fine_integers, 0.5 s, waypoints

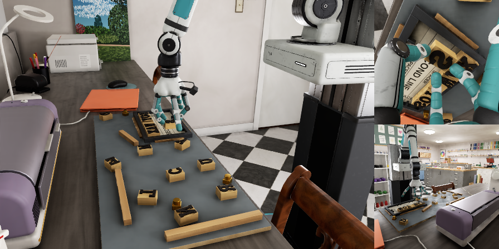R 490 -89 73, 0 -1 -100, 98 -20 0, 41, tips 0 -28 147, 109 -35 133, 17 25 147, -16 22 146, -105 -34 135. Base. Camera 622 858 436, -18 -91 -37, -98 19 1
49018,-8932,7321,24331,19773,-35,4054,0,-2762,14667,10899,-3515,13288,1736,2458,14671,-1624,2169,14622,-10454,-3411,13534,0,0,0

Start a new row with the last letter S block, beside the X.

49057,-8736,5721,24308,19861,62,3726,0,-2633,14592,10975,-3555,13224,1736,2058,14571,-1621,2157,14625,-10467,-3423,13517,1,1,1
